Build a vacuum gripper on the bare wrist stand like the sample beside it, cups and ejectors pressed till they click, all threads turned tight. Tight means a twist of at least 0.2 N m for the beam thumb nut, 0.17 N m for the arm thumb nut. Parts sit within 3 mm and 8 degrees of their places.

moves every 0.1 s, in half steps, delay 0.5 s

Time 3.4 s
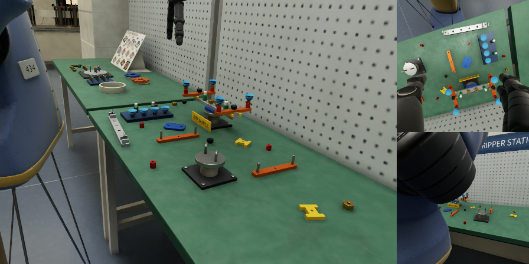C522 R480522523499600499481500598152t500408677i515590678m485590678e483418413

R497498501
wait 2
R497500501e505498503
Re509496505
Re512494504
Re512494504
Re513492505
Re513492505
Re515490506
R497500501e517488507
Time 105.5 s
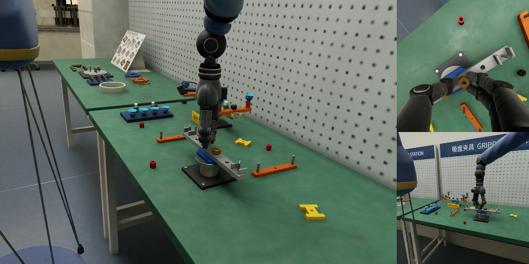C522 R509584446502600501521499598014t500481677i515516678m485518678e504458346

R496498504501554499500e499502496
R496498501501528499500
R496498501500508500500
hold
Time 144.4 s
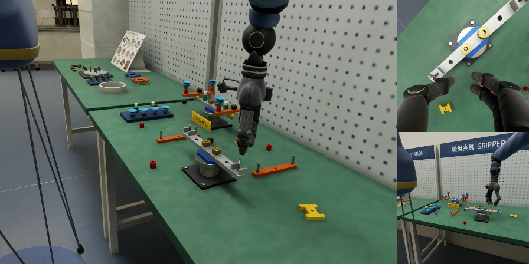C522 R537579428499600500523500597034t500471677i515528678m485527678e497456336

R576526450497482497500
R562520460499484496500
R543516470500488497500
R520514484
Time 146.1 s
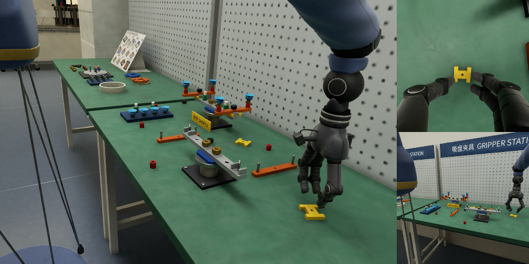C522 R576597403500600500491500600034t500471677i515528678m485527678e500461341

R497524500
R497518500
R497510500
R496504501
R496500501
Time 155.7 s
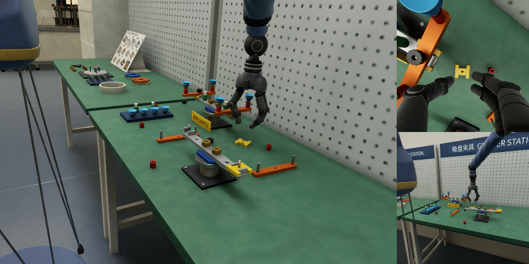C522 R547590502500600499586500449036t500470677i515528678m485529678e524445413

hold
hold
hold
R499510501t500501500m500499500
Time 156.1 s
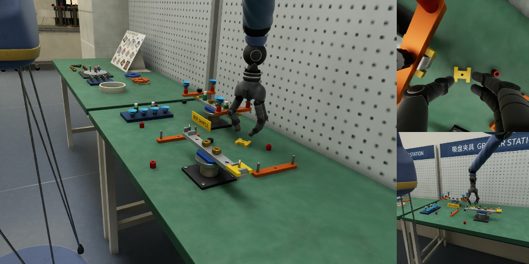C522 R547596501500600500586500449036t500470677i515528678m485529678e525448414

R499524501
R497528500
R497526500
R497518500
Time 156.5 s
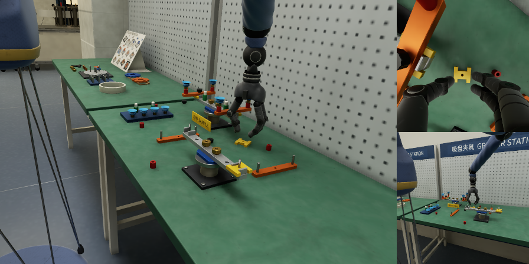C522 R547597501500600500586500449036t500470677i515528678m485529678e525449414

R497510500
R497504500
R497502500
hold
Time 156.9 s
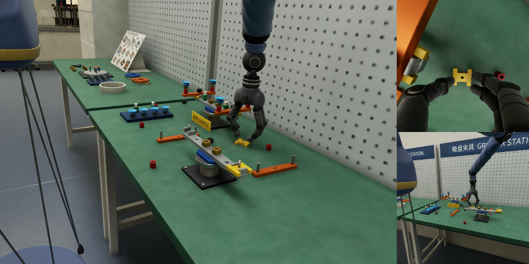C522 R547602501500600500586500449034t500471677i515528678m485528678e525452415

hold
Rt500505500i500495500m500496500
Ri500494500
Rt500506500i500494500m500495500
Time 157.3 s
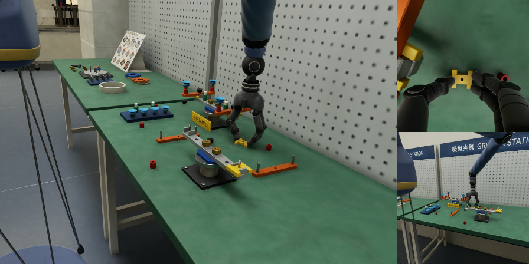C522 R547605501500600500586500449034t500471677i515528678m485528678e525454416

Rt500506499i500500499m500495500
Rt500506499m500499500
Rt500505500m500501500
Rt500505498i500494499m500495498
Rt500510496i500489498m500490497
Rt500515493i500486496m500486495
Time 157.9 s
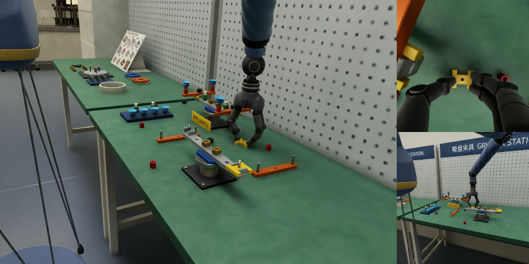C522 R547605501500600500586500449027t500475677i515525679m485524678e525454416

Ri500486496m500486496
Rt500516494
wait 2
R497476500
R494448500500502500500
R492420500500506500500
R486404494500512500500
R473396487500528500500e492446460
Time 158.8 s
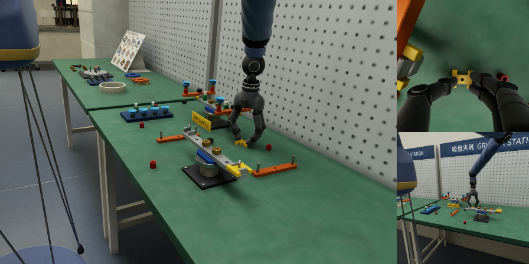C522 R547605501500600500586500449024t500477676i515524678m485524678e525454416

R457402478499546501500e493464452
R443434466499564501500e493498438
R433470459501578501500e492518433
R427488456500582503500
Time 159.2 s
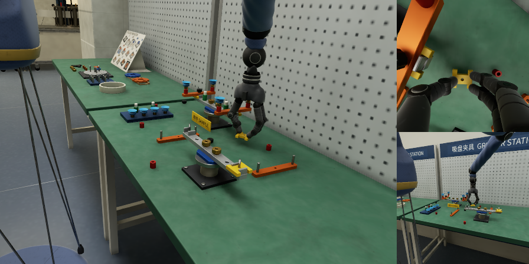C522 R547595501500600500585500447024t500477676i515524678m485524678e524448412

R426486457499584501500
R425486459499584501500
R426486457500582500500e489512445
R426486457501582501500e487508449
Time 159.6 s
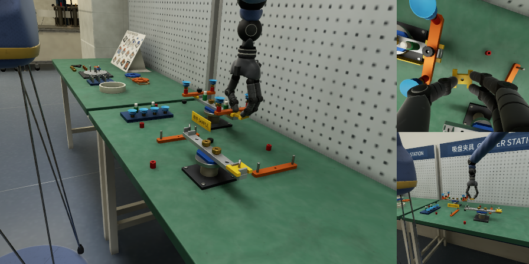C522 R539576496501600500563499422024t500477676i515524678m485524678e523440400

R426486457500582503500e487512452
R428488456500584503500e486514453
R429488457499584501500e487510454
R436486462499574501500e488508464
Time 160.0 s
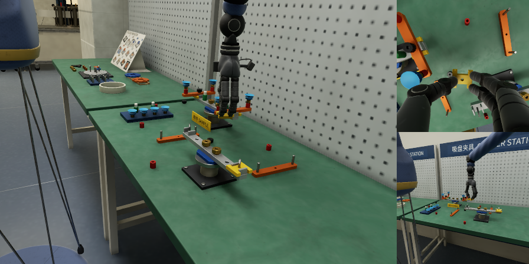C522 R523573486501600500505500400024t500477676i515524678m485524678e520444387

R444490470499560501500e491508470
R465500484500538500500e495504483
R486510494e497508491
R497512500499502501500
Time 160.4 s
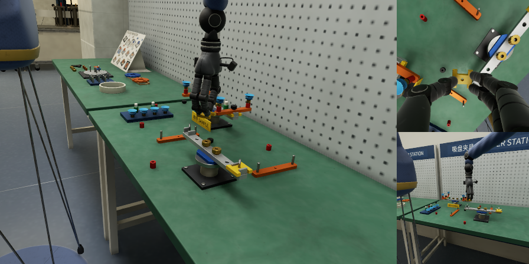C522 R508571476501600500445501416024t500477676i515524678m485524678e518446377

R499510501
R499504501
hold
hold
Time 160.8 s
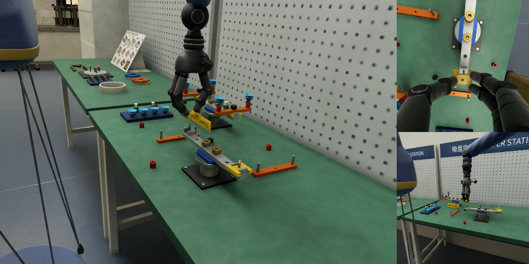C522 R496570469501600500415501448024t500477676i515524678m485524678e516447371

R496498501
hold
hold
hold
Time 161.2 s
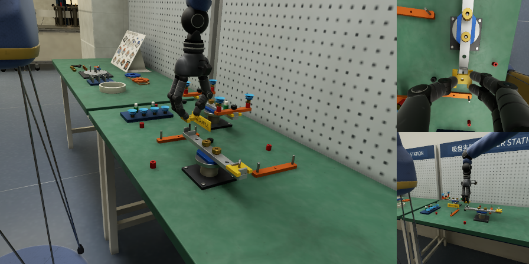C522 R497572469500600499414500449024t500477676i515524678m485524678e516448372

R497504500499500501500
R496512498
R497514500
R499514501
R497520500
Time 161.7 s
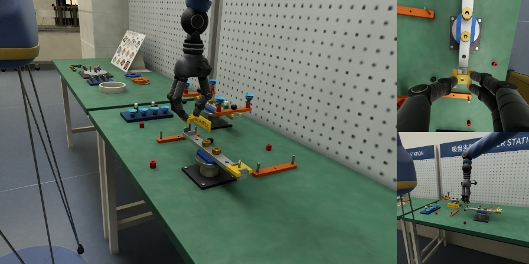C522 R496572469500600500414500449024t500477676i515524678m485524678e516448372

R497528500
R497530500
R497526500
R496516501
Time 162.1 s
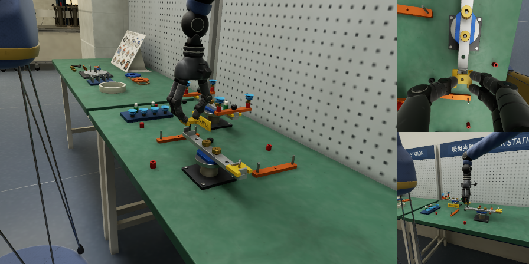C522 R496575469499600499414499449024t500477676i515524678m485524678e516450372

R496508501
R499502501
hold
hold
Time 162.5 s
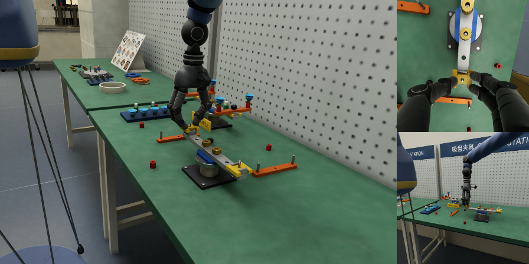C522 R497581469499600499414499449024t500477676i515524678m485524678e517454373

Rt500513495i500489496m500489496
Rt500503498i500497498m500497498
R499500501t500492500i500506500m500506500
R499494501499502499500t500488500i500509500m500509500
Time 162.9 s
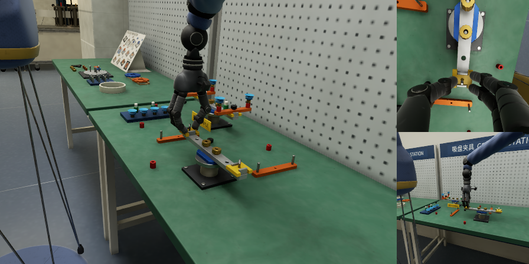C522 R496583469499600499414499449024t500477676i515524678m485524678e517455374

R496474504t500487501i500510501m500510501
R493456513501500499500i500505500m500506500e499474499
R485462539t500498500m500502500e509474527
R477482569500502500500
R474514591500502500500
R472540598501502499500
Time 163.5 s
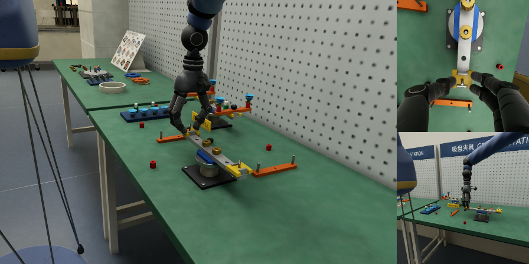C522 R497583469499600498414499449034t500471676i515528678m485528678e517455374

R472546593501502499500e520536600
R474544580e512534591
R477534563501502499500e507532568
R482526548e505524545
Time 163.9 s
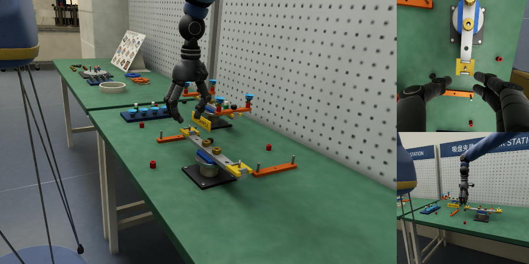C522 R494577477500600499414500450046t500465676i515533678m485534678e520451383

R488518525
R497510508
hold
hold
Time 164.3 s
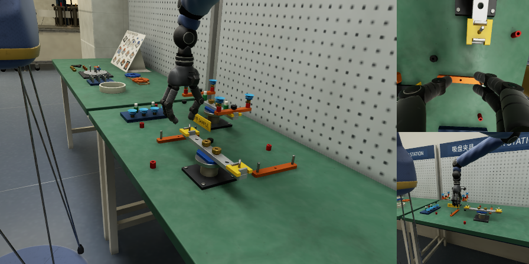C522 R489587497500600499413499451046t500465676i515533678m485534678e524458406

hold
Ri500501500
Rt500487503i500513502m500513502
Rt500458502i500541501m500541501
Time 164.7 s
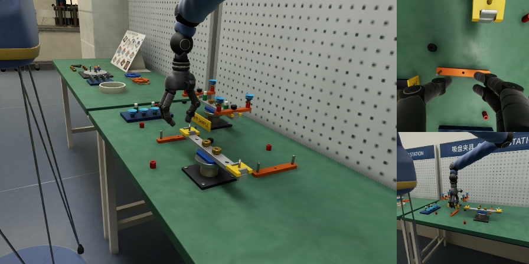C522 R487592503501600499412500452046t500465676i515533678m485534678e525461414

Rt500433489i500562492m500561492
Rt500434478i500568481m500567481
R496498501t500458479i500547480m500547480
Rt500484490
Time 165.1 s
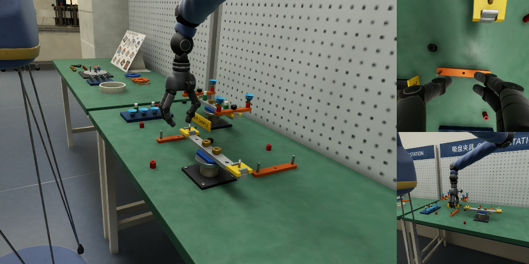C522 R487592503501600500413500452047t500464677i515534678m485534678e525462414

Rt500496497
Rt500495496
Rt500497497
R499500501t500509507i500493504m500493504
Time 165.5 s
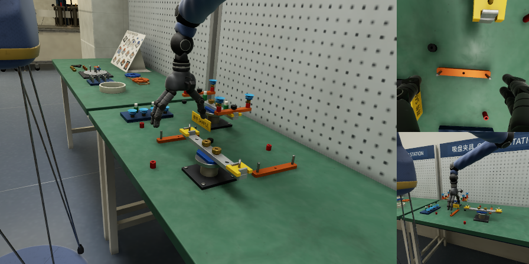C522 R487592503501600500413500452152t500392665i515605669m485604669e525462414

R499506501t500515512i500487509m500487509
R497514500i500487509m500487509
R497520500500502500500t500511508i500490507m500490507
R497524500t500505504i500493505m500493505
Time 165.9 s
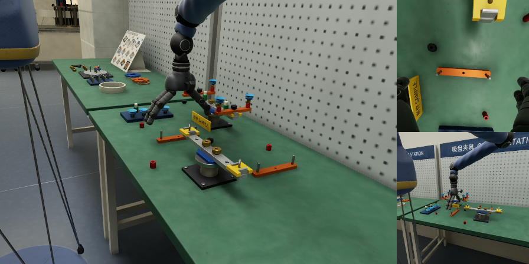C522 R487592503501600500413500452152t500382658i515618660m485618660e525462414

R499530499t500504503i500494504m500494504
R499532499t500503501i500496502m500496502
R497534500t500501500i500497501m500498501
R497532500i500499501
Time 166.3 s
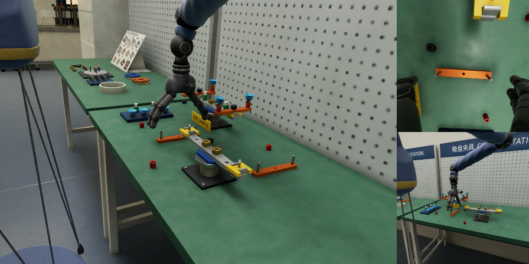C522 R487594503500600500412500452152t500395668i515606669m485606669e525463414

R497524500t500499500
R497516500
R496510501
hold
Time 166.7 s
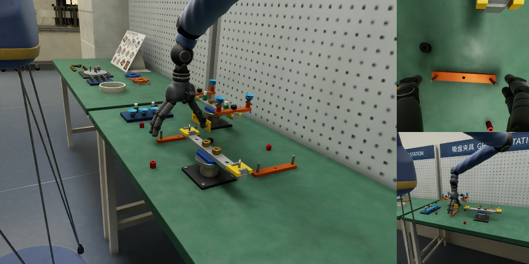C522 R487601503500600500412500452152t500401672i515599673m485599673e524468414

hold
R497498500t500503502i500497502m500499501e502494496
R497500500t500506504i500493504m500496503
Rt500506503m500495503
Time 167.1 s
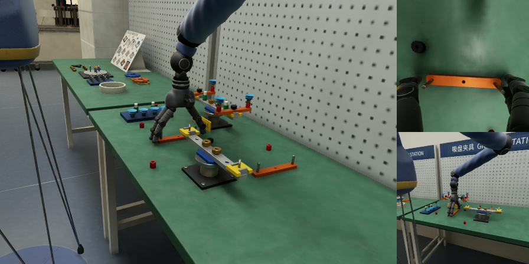C522 R487607503500600500412500452152t500400672i515599674m485599673e524472415

Rt500501500i500493503m500494504
Rt500498499i500492502m500494503
Ri500498501m500493502
Ri500501499m500491501
